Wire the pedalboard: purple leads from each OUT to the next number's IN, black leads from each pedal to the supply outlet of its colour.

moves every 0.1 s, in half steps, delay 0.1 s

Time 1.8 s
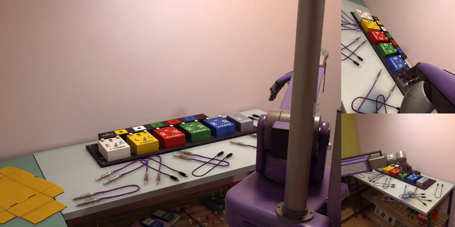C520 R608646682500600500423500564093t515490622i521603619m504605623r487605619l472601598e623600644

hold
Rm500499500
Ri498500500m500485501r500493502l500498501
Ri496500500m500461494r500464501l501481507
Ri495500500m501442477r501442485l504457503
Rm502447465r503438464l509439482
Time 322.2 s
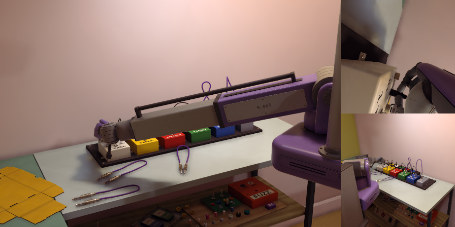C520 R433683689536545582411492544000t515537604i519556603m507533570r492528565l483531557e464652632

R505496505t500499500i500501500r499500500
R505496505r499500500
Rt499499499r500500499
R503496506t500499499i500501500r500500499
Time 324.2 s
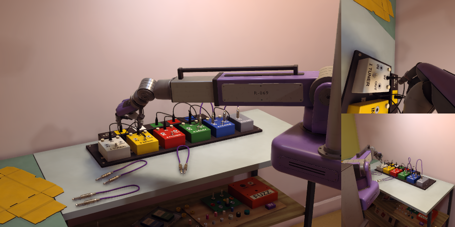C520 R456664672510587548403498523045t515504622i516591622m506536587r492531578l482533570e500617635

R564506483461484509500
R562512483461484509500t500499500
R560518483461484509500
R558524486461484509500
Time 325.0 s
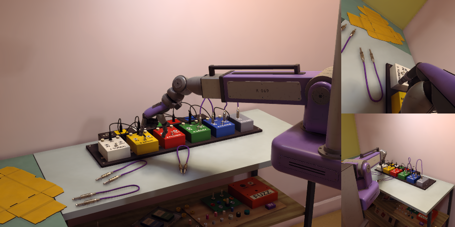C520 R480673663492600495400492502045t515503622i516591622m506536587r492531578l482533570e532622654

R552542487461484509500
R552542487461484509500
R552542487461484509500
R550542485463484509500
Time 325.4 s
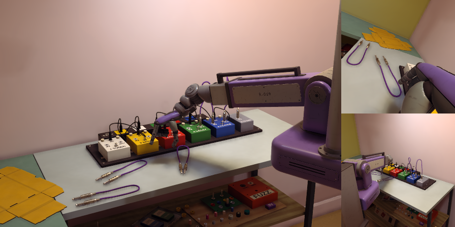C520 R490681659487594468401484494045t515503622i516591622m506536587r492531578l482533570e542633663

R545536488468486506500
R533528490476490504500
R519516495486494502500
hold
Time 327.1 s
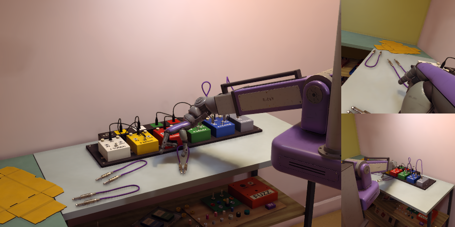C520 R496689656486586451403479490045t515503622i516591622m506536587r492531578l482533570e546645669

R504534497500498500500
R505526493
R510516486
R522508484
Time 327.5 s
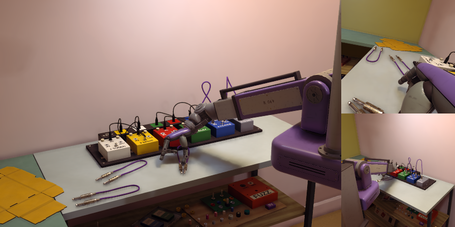C520 R497695655487586451403479489045t515503622i516591622m506536587r492531578l482533570e546650668

R532502486
R536502485
R537500481
R537500477t498496499
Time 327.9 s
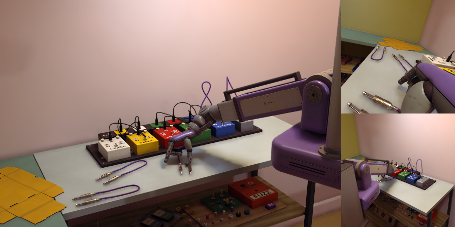C520 R502696652487586451403479489042t516506622i516591622m506536587r492531578l482533570e552650665

R534500476
R532500474t498495499
R526496475
R510480488
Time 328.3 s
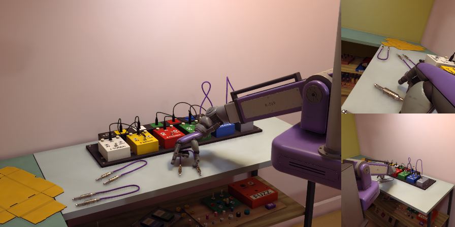C520 R508696648487586451403479489044t515505621i516591622m506536587r492531578l482533570e556649661

R492466503
R490472510t501501501
Rt501502501
hold
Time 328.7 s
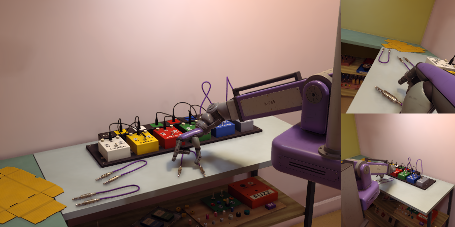C520 R508691647487586451403479489047t514502622i516591622m506536587r492531578l482533570e557646661

R500498500
hold
hold
R498498502501506496500i499499499
R494498503503510491500t500503497i499495493
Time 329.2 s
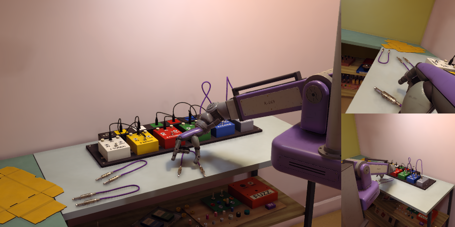C520 R508691647487586451403479489045t515503622i516591622m506536587r492531578l482533570e557646661

R491500504503514485500t500508490i500492488
R489502504505518481500t500511485i501490484
R489506506506520479500t501510487i502490488
R491508504507520481500t501509492i502490494
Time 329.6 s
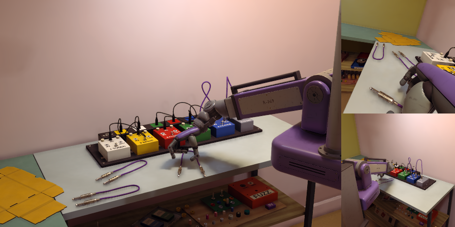C520 R506692648493589455400493501028t516514609i516579607m506536587r492531578l482533570e554642657

R492506503507518484500t501509495i501489498
R494504503506514487500t501510497i500495500
Rt501504498i501495500
Rt501504499
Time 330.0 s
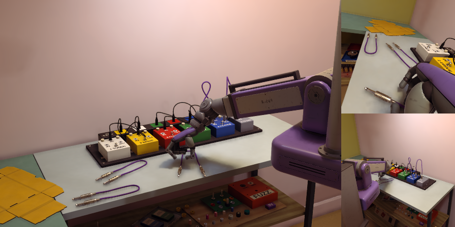C520 R504693649497591459401502511014t517525604i517571606m506536587r492531578l482533570e551640654

R502500500i500497500
Ri500499500
Rt500503499i501495498m500500499r500500498l501500499
R501506492500502500500t500501500i500499500m500501500r500500499l500500501
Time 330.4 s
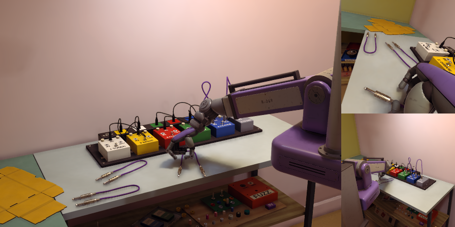C520 R504693649497591459401502511010t518527604i518568605m506536587r492531578l482533570e551640654

R500520478t500502500i500496499m500500499l501500500
R499532472t500500501i499502501m500500501l500500501
R500536478
R500534488
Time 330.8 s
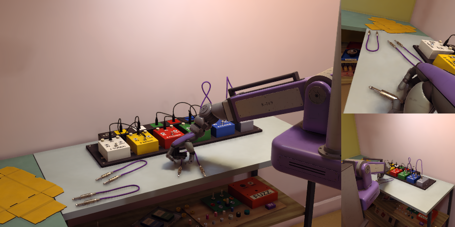C520 R504698645497591459401502512008t517528604i518566605m506536587r492531578l482532570e551643651

R501528494i500501500
R502522498
hold
R502506500500500498500t500502500i500499501
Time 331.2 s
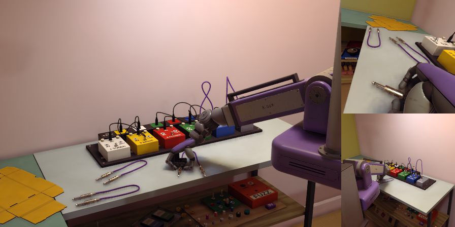C520 R504703644496591459401501512009t518528604i518567604m506536587r492531578l482532570e551648650

Rt500505500i500497501
hold
Ri500497501
Ri500497500
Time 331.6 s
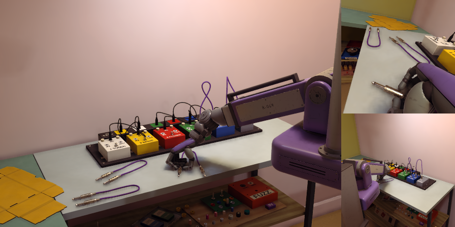C520 R504703644497591459401502512003t518532604i519564604m506536587r492531578l482532570e551648650

Ri500497500
Rt499502500i500497500
R502504500t499503501i500497501
Rt499503501i500497501
Rt499503501i500496500
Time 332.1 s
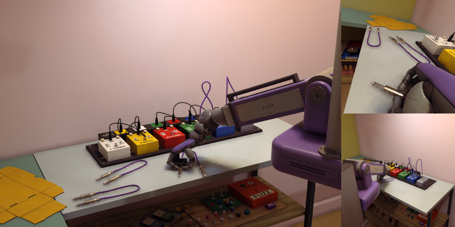C520 R504703644497591459401502512000t518535603i519559604m506536587r492531578l482532570e551648650

Rt499500500i500499500m500500499
Rt500502498i501498498m500499496r500499496l501499497
Rm500498496l502499496
Rt499504499i500497499m500498496r500499496
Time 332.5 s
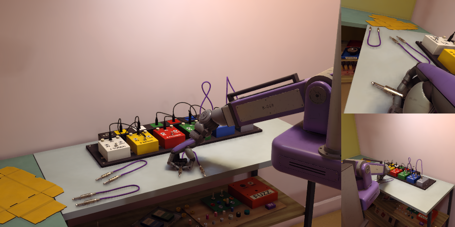C520 R504703644497591459401502512000t519536602i519559603m506535584r492531575l482531568e551648650

Rm500498496r500499496l502500496
Rm500498496r500499496l501499496
Rm500499496r500499496
Rm500499496r500499496l501500496
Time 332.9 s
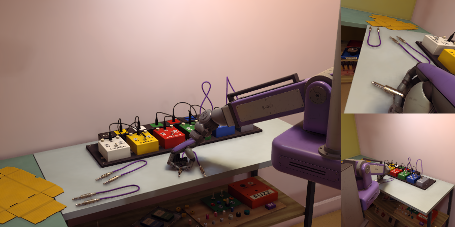C520 R504703644497591459401502512000t519536603i519559603m506533580r492530572l483530563e551648650

R500500500t500507497i502492496m500499496r500499496l501500498
R500494502t501512493i503487492r500500496
R500486502t501516491i503484490m500500497r500500496l500500498
R500480502t501514491i502487491m501500497r500500496
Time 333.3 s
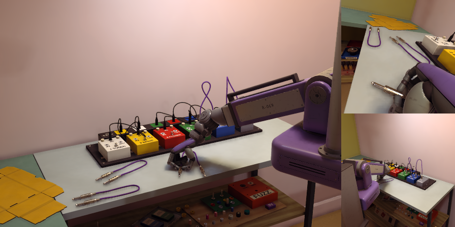C520 R504702644497591459401502512000t518536604i519557603m506532576r492529569l483530560e551647650

R500474502t501512493i502491495m501500496r500500496l500500498
R501464506502500500500t501509495i500495498m500500496r500500496l501500498
R503460516508502497500
R503464530515504491500m500500497
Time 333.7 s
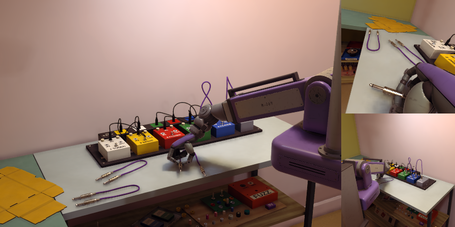C520 R504697645498592460401503512000t517536605i520557603m507532572r492529565l483530557e551643650

R503472542520504488500t502509494
R502476546524506488500
R504478548526506487500t502510493i502493496
R504480546526506487500t502512492i502491495
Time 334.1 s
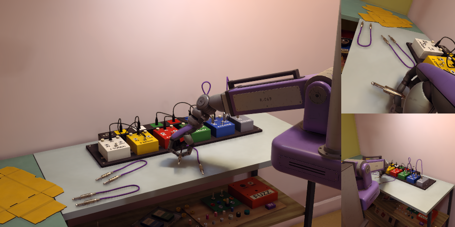C520 R505691655505597476402509517000t518537605i519557603m507532569r493529564l483530557e549633650

R504480548528506487500t501511493i501492496
R506480546528506489500t502512492i501491495
R506480546527506489500t502513491i502490494
R506480546527506491500t502515489i502488492
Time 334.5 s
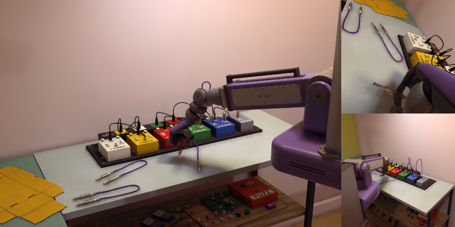C520 R506687665512599494404513523000t518537604i521557603m507532569r493529564l483530557e547628650

R506480546529506491500t501514490i500489493
R508480543529506491500t502515489i498489493
R508480543529506491500t503517488i500488493
R508478543529506491500t503519486i500486491
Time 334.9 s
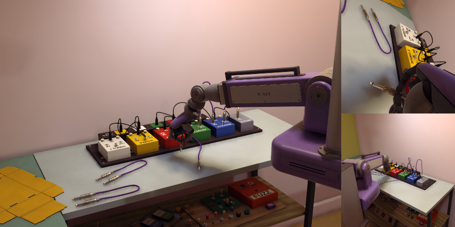C520 R507683675519597512406514530000t518537604i520556603m507532569r493529564l483530557e545625649

R510478545529504493500
R510478545529504493500i503487492
R510480543529504493500
R509480541529504493500
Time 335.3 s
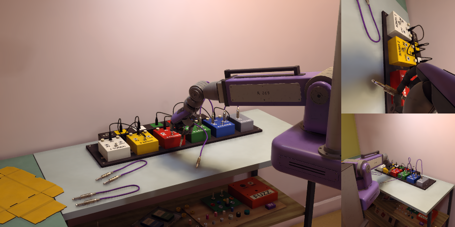C520 R509679684524592530407513536000t518537604i519556603m507532569r493529564l483530557e544623648

R510478543530502495500
R510478543530502495500
R510478543530502495500
R512478543532500494500
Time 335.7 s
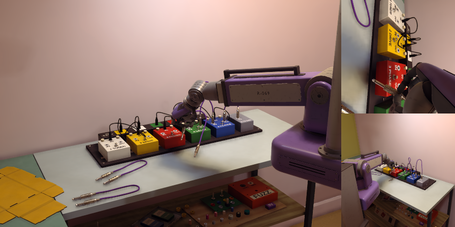C520 R510675692528585546408509539000t518537605i519556603m507532569r493529564l483530557e543623647

R512476543532500496500
R511476541530498497500
R509476541530498497500
R509476539530496495500
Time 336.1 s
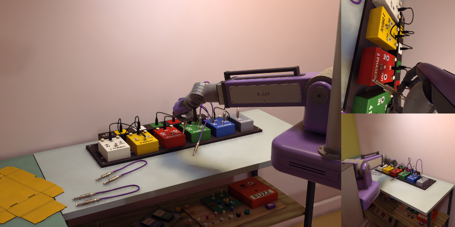C520 R513670703530571564408503540000t518537604i519556603m507532569r493529564l483530557e544625648

R507474537530494497500
R506474533530494497500
R506478532530492495500t502517487i502489494
R506482532530490495500t503519485i503487493
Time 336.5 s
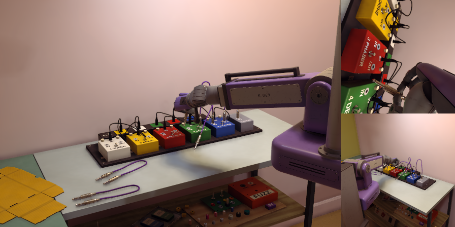C520 R513664710528556578407498536000t518537604i519556603m507532569r493529564l483530557e545628648

R507492529527490493500t502517487i502489494
R511504527525488492500t502513490i501493496r499500498l500501500
R510518523523488490500t501510492i501496498
R509524519517490491500
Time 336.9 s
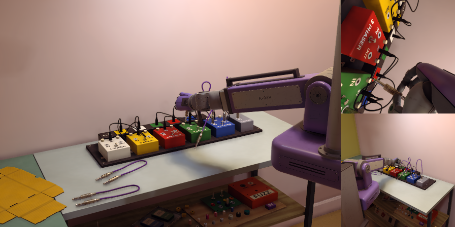C520 R515664716524540589404497528000t520538604i519558604m507532569r492529564l483531556e548634650

R506522511511492492500t500509493i501494497
Rl501500501
hold
hold
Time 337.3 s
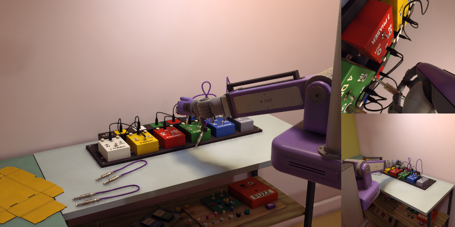C520 R515667718522534591403499524000t520538603i519559605m507532569r492529563l483531556e549638651

R502502502499498496500
R503504504498496490500
R503508506498496486500
R501508506497496484500
